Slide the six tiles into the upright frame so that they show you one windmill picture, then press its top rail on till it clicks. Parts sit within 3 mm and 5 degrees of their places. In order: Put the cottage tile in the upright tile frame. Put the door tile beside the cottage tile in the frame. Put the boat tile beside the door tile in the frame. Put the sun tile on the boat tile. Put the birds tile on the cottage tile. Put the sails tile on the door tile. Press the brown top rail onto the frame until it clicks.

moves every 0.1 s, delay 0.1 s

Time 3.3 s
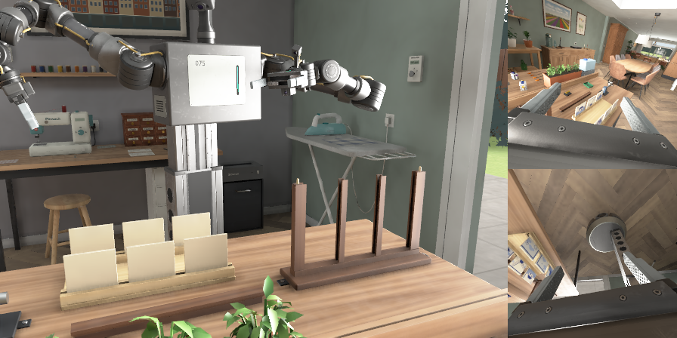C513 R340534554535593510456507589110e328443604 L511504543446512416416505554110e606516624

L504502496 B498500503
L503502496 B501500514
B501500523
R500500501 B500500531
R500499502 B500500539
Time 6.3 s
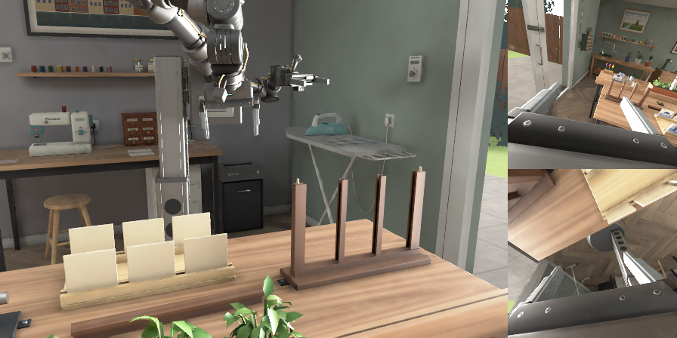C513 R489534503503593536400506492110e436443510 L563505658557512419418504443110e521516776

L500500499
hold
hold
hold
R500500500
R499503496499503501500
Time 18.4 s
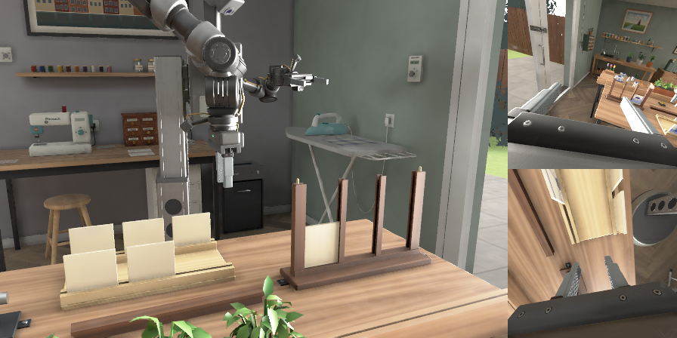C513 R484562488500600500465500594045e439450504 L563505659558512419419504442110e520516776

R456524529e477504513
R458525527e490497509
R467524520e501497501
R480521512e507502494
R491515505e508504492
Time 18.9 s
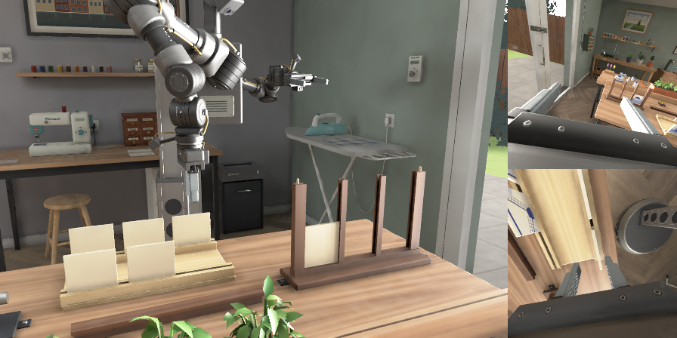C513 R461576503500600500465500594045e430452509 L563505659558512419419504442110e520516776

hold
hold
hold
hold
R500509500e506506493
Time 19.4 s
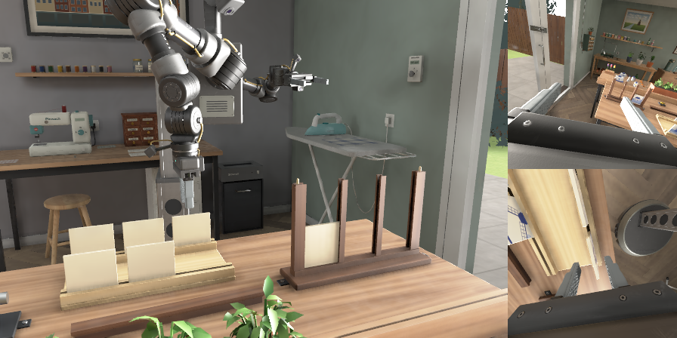C513 R459579504500600500465500594045e432453507 L563505659558512419419504442110e520516776

R500518499e513512486
R500522499e511517485
R500520499
R500516500500501500500
R499510501
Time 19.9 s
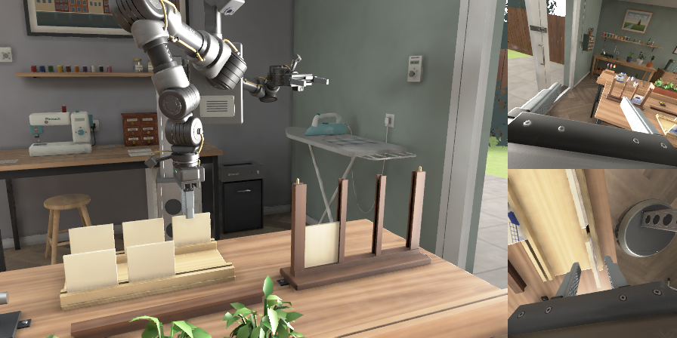C513 R459587504500600501465499594045e435459502 L563505659558512419419504442110e520516776

R499505501
hold
hold
hold
R500500500500500500460
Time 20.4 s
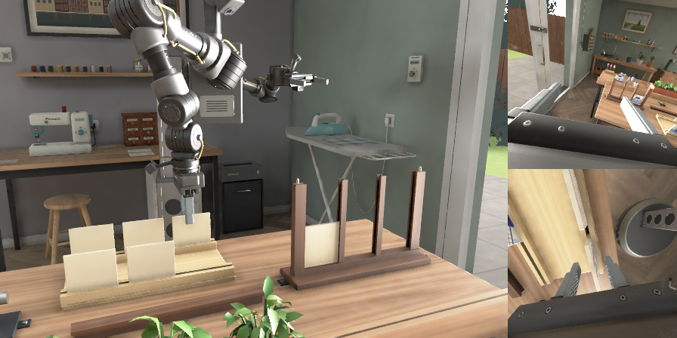C513 R458590504500600501466500594045e435462501 L563505659558512419419504442110e520516776

R500500500500500500460
R500500500500500500460
R500499500500500500468
hold
hold
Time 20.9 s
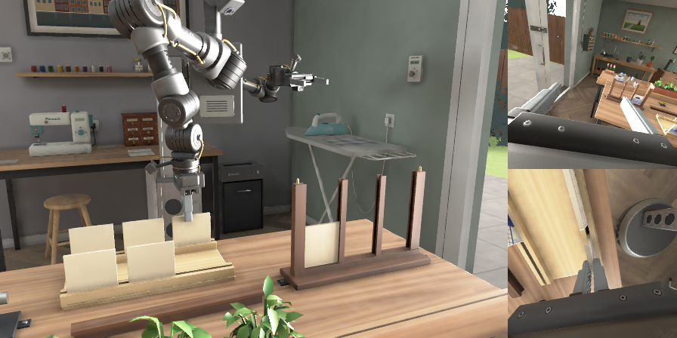C513 R458590504500600501466499594007e435462501 L563505659558512419419504442110e520516776

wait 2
R500493501
R501480500
R506466498
R516456494e527454510
R528456491e537454508
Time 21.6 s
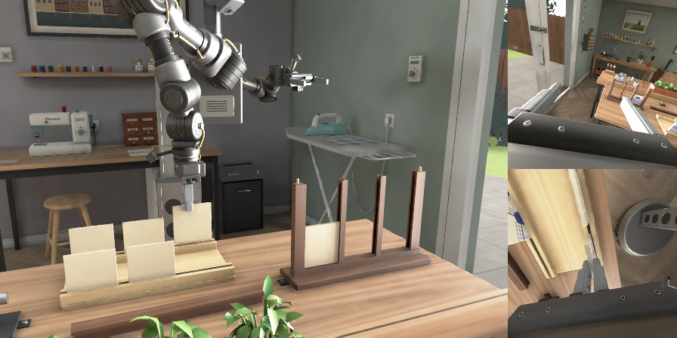C513 R460580503500600501466499594007e436454503 L563505659558512419419504442110e520516776

R538462488
R544467485
R545469483
R546470483500500499500
R546471484e519487505
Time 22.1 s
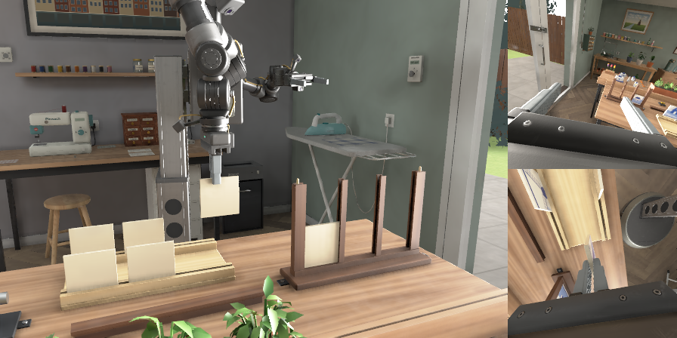C513 R480562496500600501466499594007e455436507 L563505659558512419419504442110e520516776

R547471484500499498500
R547471483
R547471483
R547471483500500499500
R547471483500500498500
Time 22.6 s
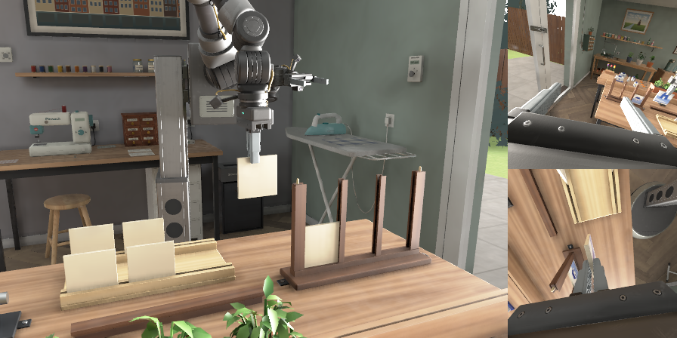C513 R504547488501600501465499594007e466429509 L563505659558512419419504442110e520516776

R546471484
R546472484500500498500
R547473485
R550475488
R553479492500500499500
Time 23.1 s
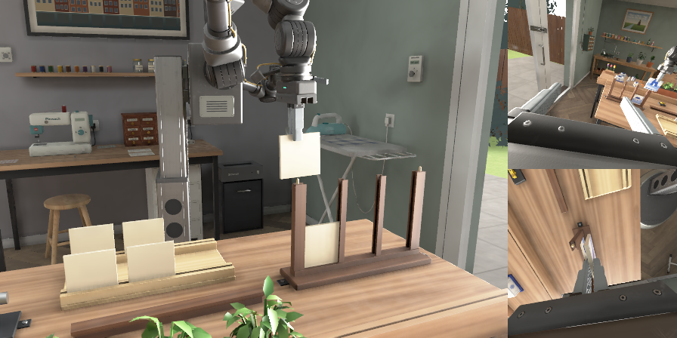C513 R528533480503600501465500594007e479427510 L563505659558512419419504442110e520516776

R555485497
R555491503500499499500e540505502
R552497507e540507503
R548503509500500499500e538509502
R536507507e528510500
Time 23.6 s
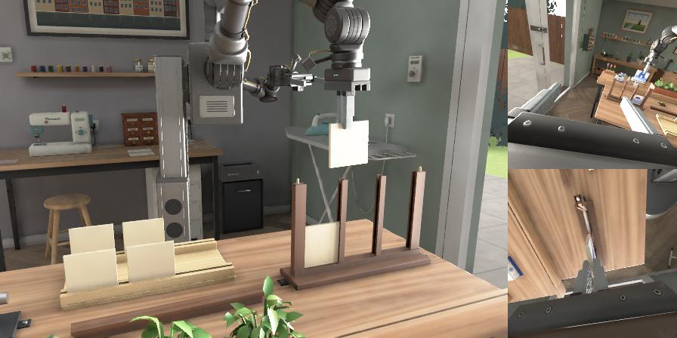C513 R556527480504600502465500594007e499429511 L563505659558512419419504442110e520516776

R520510504e516509498
R506509501e505506497
Re501503498
R498501500
hold
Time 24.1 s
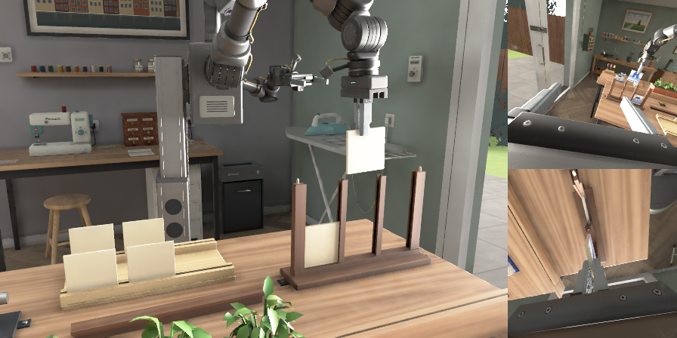C513 R563531481505600502465500594007e508433510 L563505659558512419419504442110e520516776

hold
hold
hold
hold
hold
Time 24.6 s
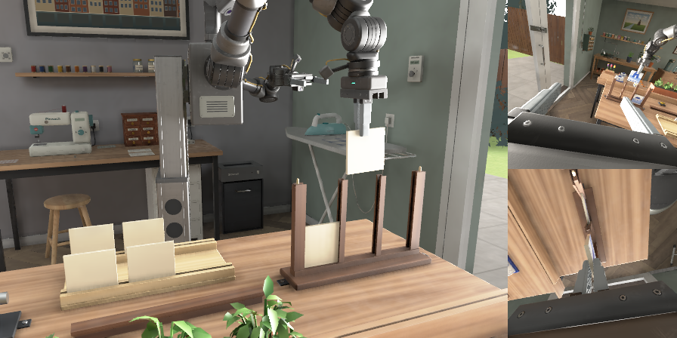C513 R563532481505600502465500594007e508433510 L563505659558512419419504442110e520516776

hold
R499499500
hold
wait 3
R499502500
R498505500500500499500
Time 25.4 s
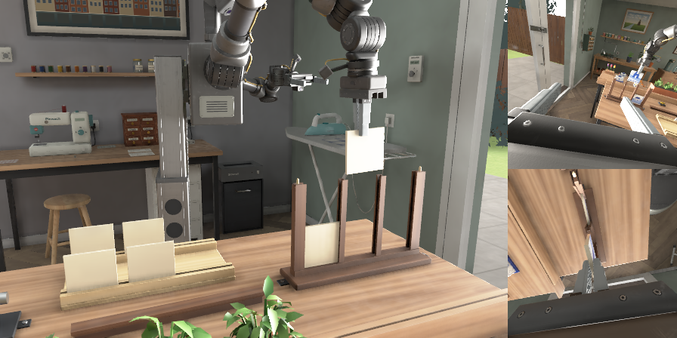C513 R563531481505600502465500594007e507433510 L563505659558512419419504442110e520516776

R496508499
R495510498
R497512499500500501500
R500514500500500502500
R502522501499500504500
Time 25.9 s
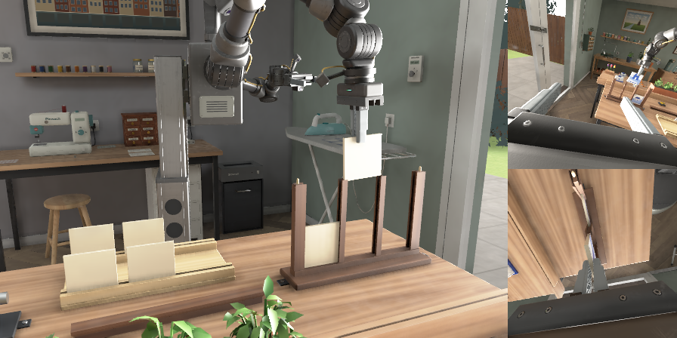C513 R562536481505600502465500594007e506435508 L563505659558512419419504442110e520516776

R503530501498500504500
R502538501498500503500e521519494
R501544500
R500546500500500500500
R499549500
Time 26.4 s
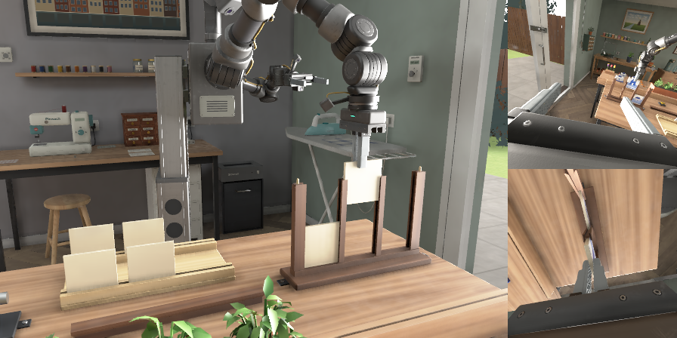C513 R563552481500600500465500594007e515444505 L563505659558512419419504442110e520516776

R500549500
R500549500e513535490
R500544500e512531493
R500536501
R500525501
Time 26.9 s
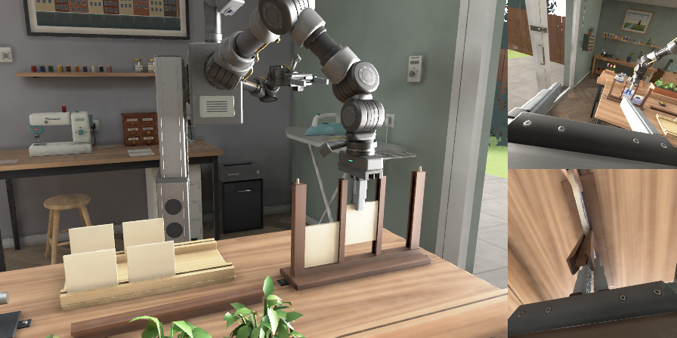C513 R563577481500600500465500594007e521461499 L563505659558512419419504442110e520516776

R499515500
R499506500
hold
hold
hold
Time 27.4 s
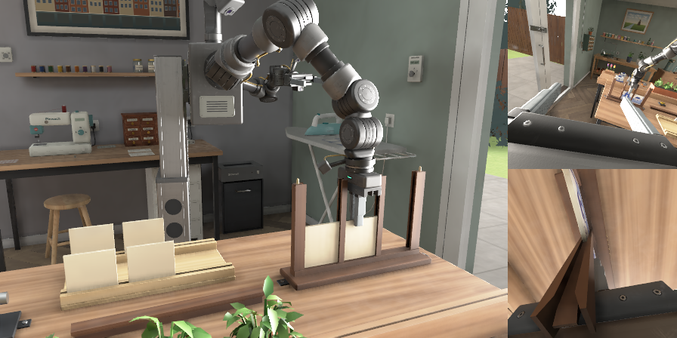C513 R563585481501600500465500594007e523467497 L563505659558512419419504442110e520516776

R499500500500500500538
hold
hold
hold
hold
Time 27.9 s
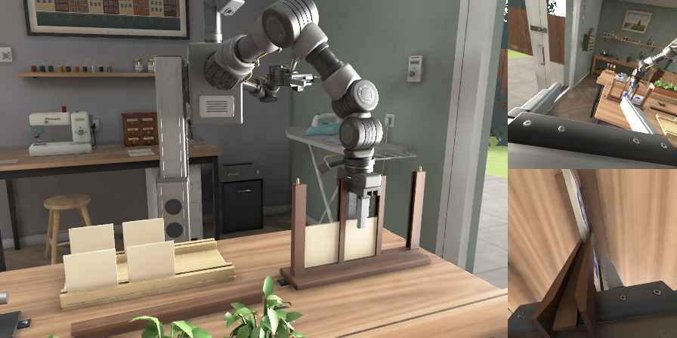C513 R562585481500600500465500594042e523467497 L563505659558512419419504442110e520516776

hold
R500497500
R500485500
R500471501
R501455501
R500446501e489460512
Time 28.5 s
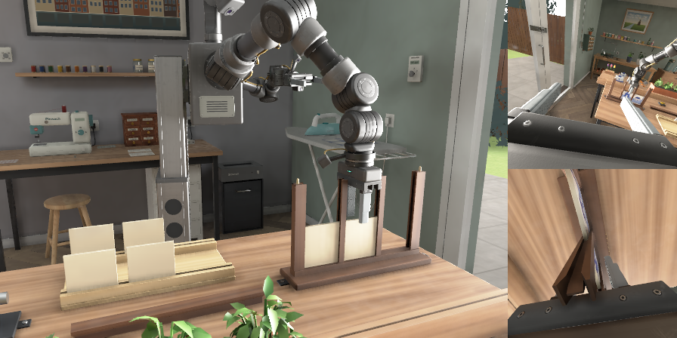C513 R563580481501600500465500594045e521463498 L563505659558512419419504442110e520516776

R500441501e489458515
R497443499e486460515
R481456494
R462472488
R449488485
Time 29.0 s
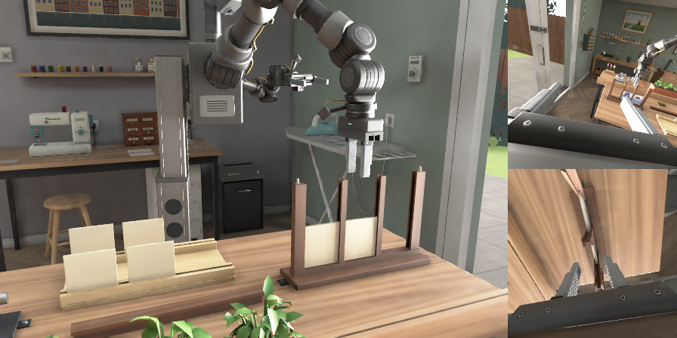C513 R560552481501600499465501594045e512443504 L563505659558512419419504442110e520516776

R444495482
R443500483e465490499
R444500484
R444499484
R444499483
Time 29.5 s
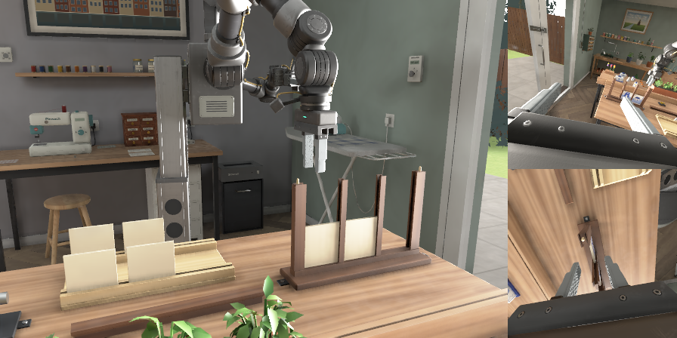C513 R532549472501600500465500594045e493437503 L563505659558512419419504442110e520516776

R443500483
R443501483
R443502483e476497503
R443503484500501501500
R443505485
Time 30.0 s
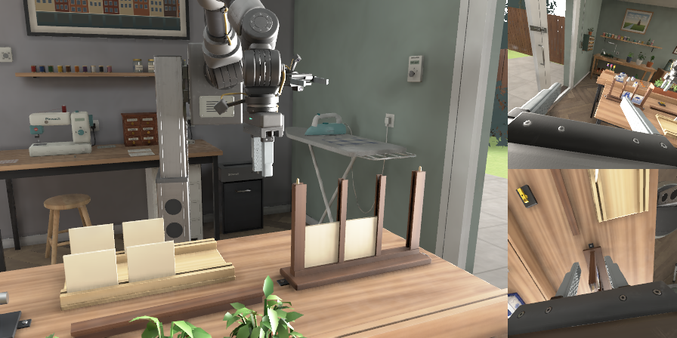C513 R503550464501600500465500594045e477435503 L563505659558512419419504442110e520516776

R444509486
R444513487
R444516488
R445517489
R445518490
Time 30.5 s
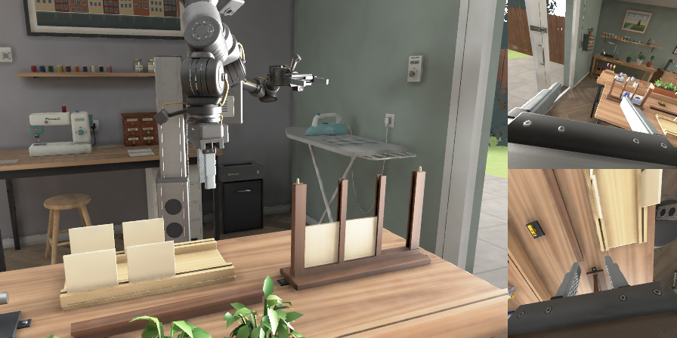C513 R474555457501600500466500594045e464438502 L563505659558512419418504442110e520516776

R445518490
R444518490
R444518490
R446518490
R445519490
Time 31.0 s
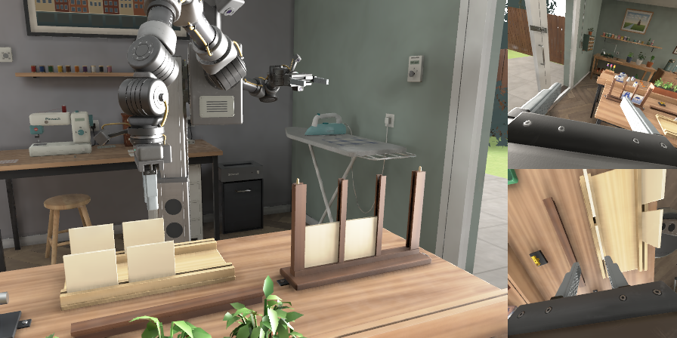C513 R446564451501600500466500594045e451449499 L563505659558512419418504442110e520516776

R446519490
R448520490e472534498
R453521491e470536501
R467521494e476532502
R483518497e485524501
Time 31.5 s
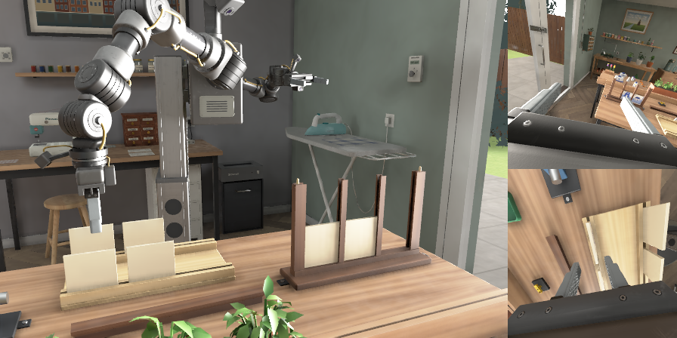C513 R422573447501600500466500594045e437465498 L563505659558512419418504442110e520516776

R495510499e494512500
Re498504500
hold
hold
hold
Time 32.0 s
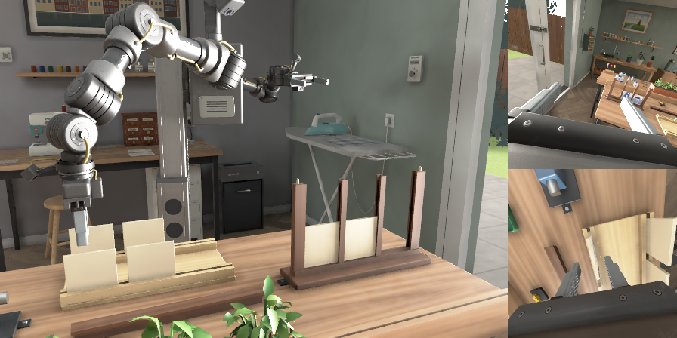C513 R415579446500600500466500594045e433472499 L563505659558512419419504442110e520516776

hold
hold
R501500500
hold
hold
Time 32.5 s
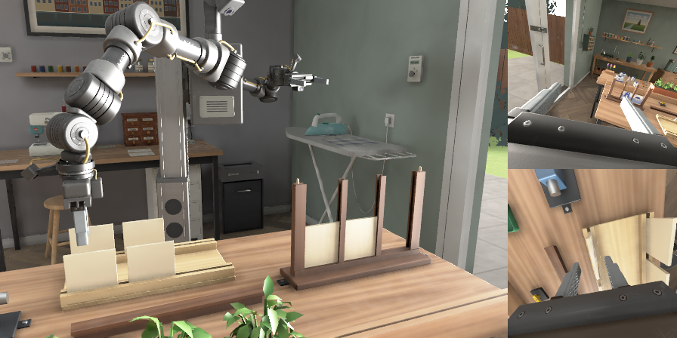C513 R415579446500600500466500594045e433472499 L563505659558512419419504442110e520516776

R500500499
hold
hold
R500509501
R500518501e494518499
R500522500e493521500
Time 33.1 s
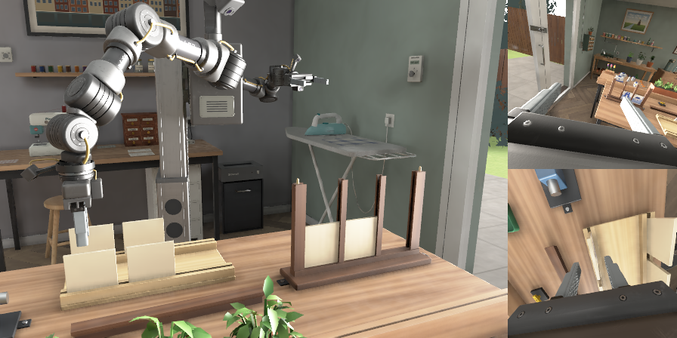C513 R415580446500600500466500594045e433473498 L563505659558512419419504442110e520516776

R499520499e494520500
R499515500e496515500
R500510500e497512500
R500505501e497507501
hold
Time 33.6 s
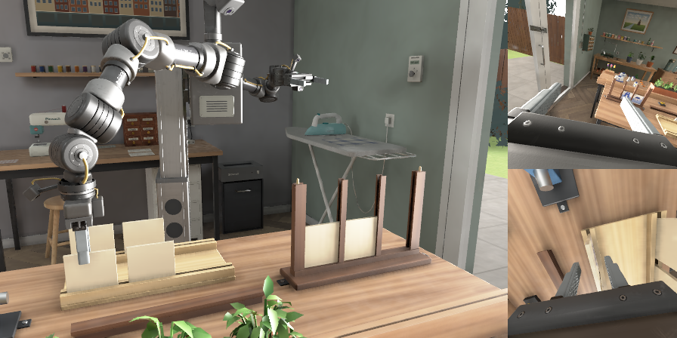C513 R415590445500600500466500594045e431482498 L563505659558512419419504442110e520516776

R500500500
hold
hold
R500500500500500500460
R500500500500500500460
R500500500500500500460
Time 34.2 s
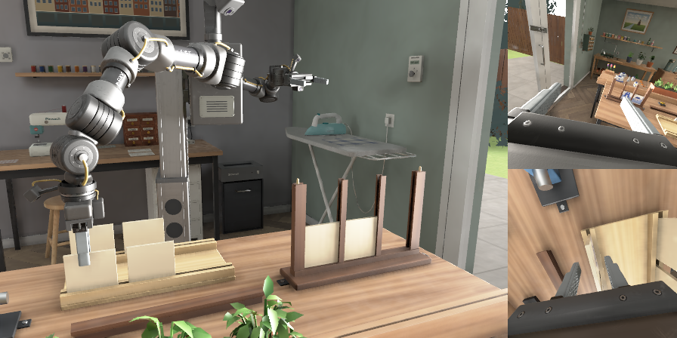C513 R415590445500600500466500594045e430483498 L563505659558512419419504442110e520516776

R500500500500500500460
hold
hold
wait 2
R500492500
R500479500e496485505
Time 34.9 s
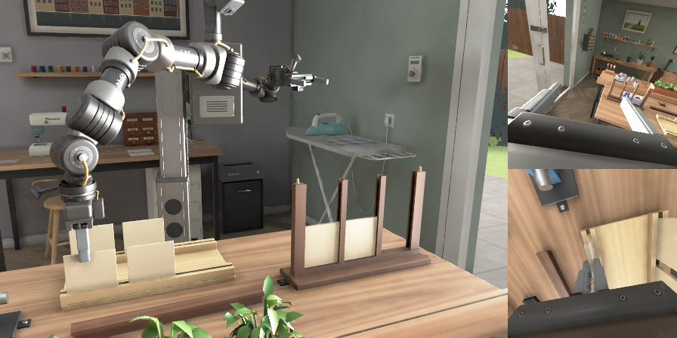C513 R415590445500600500466500594007e430483498 L563505659558512419419504442110e520516776

R501463501e496473507
R503450501
R509445503
R520446505
R531454507
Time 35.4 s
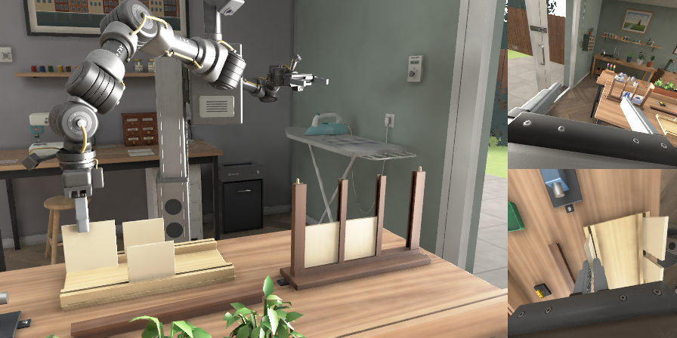C513 R416571446500600500466500594007e430468502 L563505659558512419419504442110e520516776

R542462509e514460509
R549471510e516467507
R552476511e516472506
R553479512
R553479512
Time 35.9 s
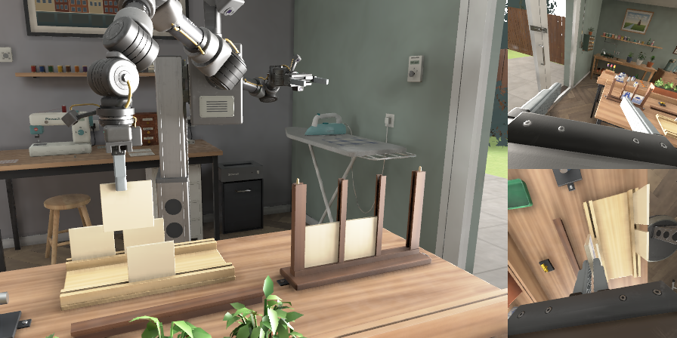C513 R435554450500600500466500594007e437449507 L563505659558512419419504442110e520516776

R553479512501500499500
R554478511
R553479511501500498500
R554479511
R552479512e515490500
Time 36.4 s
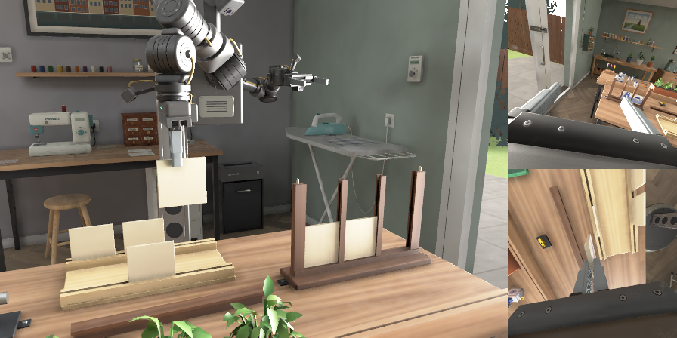C513 R465542456501600500466500594007e445439509 L563505659558512419419504442110e520516776

R553478512
R553479511
R554481512500499499500
R555484513
R555486514501500498500
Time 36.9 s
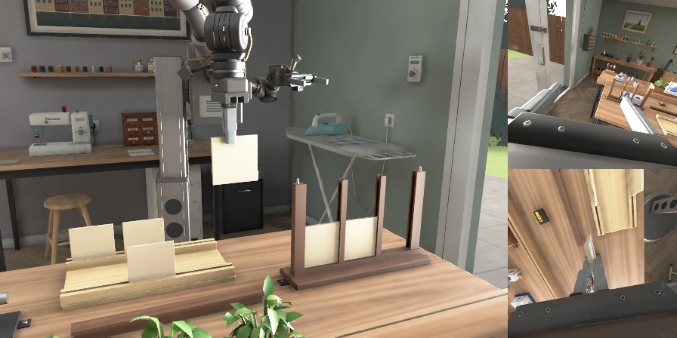C513 R492531462501600500465500594007e456433508 L563505659558512419419504442110e520516776

R555490515
R555493516
R555497517
R555499517
R556500517500499499500
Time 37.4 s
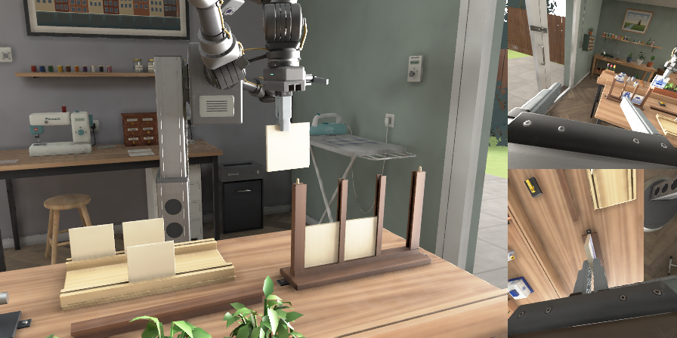C513 R521527470503600501466500594007e471433505 L563505659558512419419504442110e520516776

R556499518e538504497
R555499518501500498500e540504500
R555499517
R556499518
R556499518
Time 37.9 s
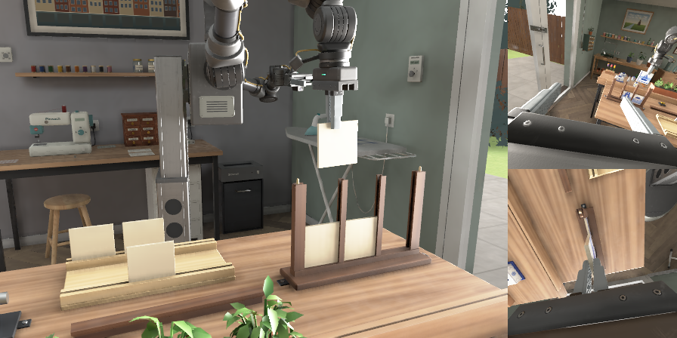C513 R549527478504600502465499594007e491435504 L563505659558512419419504442110e520516776

R556500518
R556500517
R553501516
R547504515
R536507512
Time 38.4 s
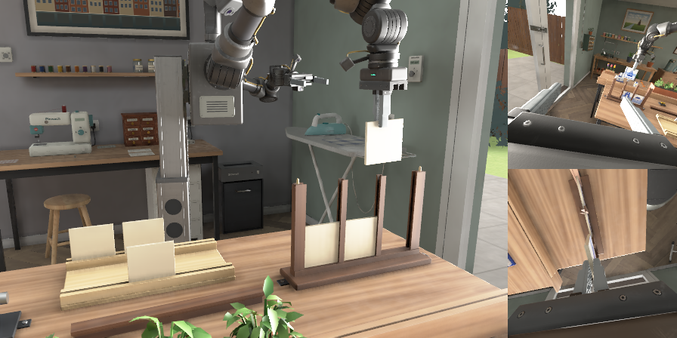C513 R578527487504600502465499594007e516438510 L563505659558512419419504442110e520516776

R520509506
R507507501
R500504500
hold
hold
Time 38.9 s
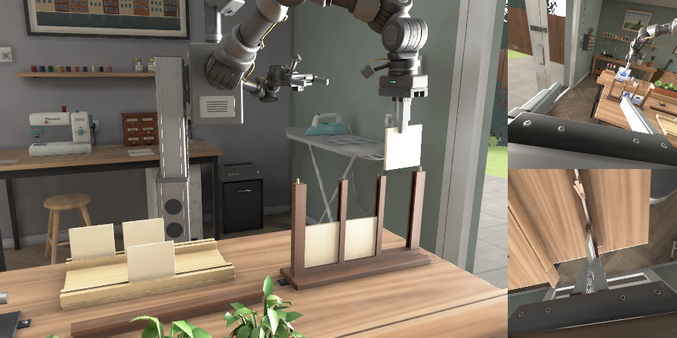C513 R588531490504600502465499594007e526442512 L563505659558512419419504442110e520516776

R500499500
hold
hold
hold
hold
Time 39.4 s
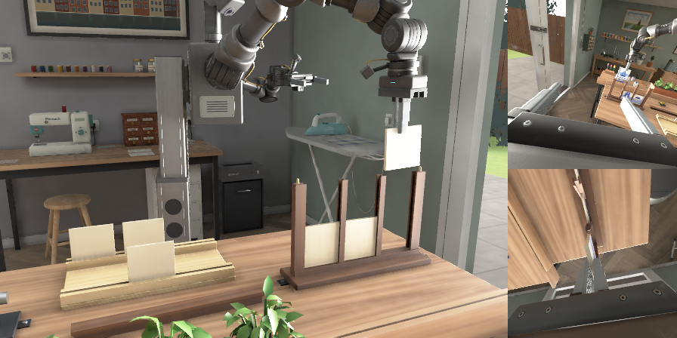C513 R588531490504600502465500594007e526442512 L563505659558512419419504442110e520516776

R499499501
hold
R499499501
hold
hold
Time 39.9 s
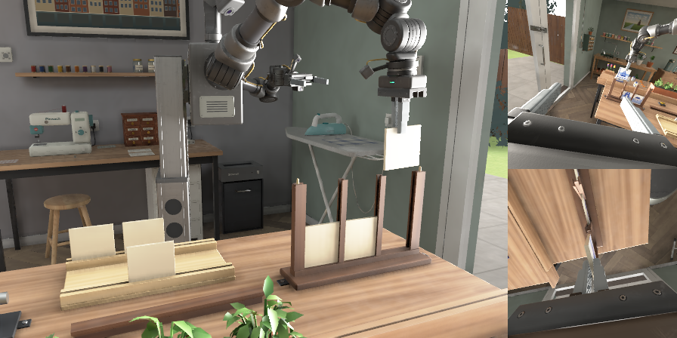C513 R588531491504600502465500594007e526442512 L563505659558512419419504442110e520516776

R498503500500500499500
R497506500
R496508499
R496509499
R497512499499500501500
